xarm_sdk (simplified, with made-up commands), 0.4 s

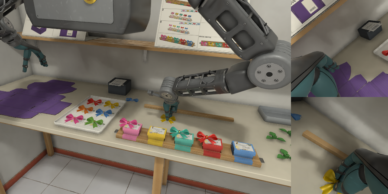R 284 -199 15, 0 -1 -100, 100 1 0, 8, tips 15 38 125, 23 61 126, 6 61 125, -10 40 60. L 144 475 207, 1 -1 -100, -100 2 -1, 96, tips 15 12 123, 21 -106 124, 4 -106 125, -13 -107 122. Base. Camera -491 -363 476, 85 32 -41, 37 -93 5
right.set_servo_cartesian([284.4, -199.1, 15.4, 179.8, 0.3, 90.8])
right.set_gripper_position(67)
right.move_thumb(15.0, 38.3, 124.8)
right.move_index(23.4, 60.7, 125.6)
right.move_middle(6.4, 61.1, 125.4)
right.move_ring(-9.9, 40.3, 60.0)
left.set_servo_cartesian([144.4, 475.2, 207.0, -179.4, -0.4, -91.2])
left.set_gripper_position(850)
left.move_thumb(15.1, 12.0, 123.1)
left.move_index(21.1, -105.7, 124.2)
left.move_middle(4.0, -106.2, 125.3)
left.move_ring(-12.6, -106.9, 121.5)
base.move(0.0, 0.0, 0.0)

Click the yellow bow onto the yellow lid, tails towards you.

right.set_servo_cartesian([282.5, -198.7, 19.4, 179.7, 0.3, 90.9])
right.set_gripper_position(0)
right.move_thumb(16.9, 56.4, 117.8)
right.move_index(22.4, 51.2, 122.6)
right.move_middle(6.3, 52.7, 121.8)
right.move_ring(-9.9, 41.3, 56.8)
left.set_servo_cartesian([144.5, 475.2, 207.0, -179.4, -0.4, -91.2])
base.move(0.1, 0.0, 0.0)
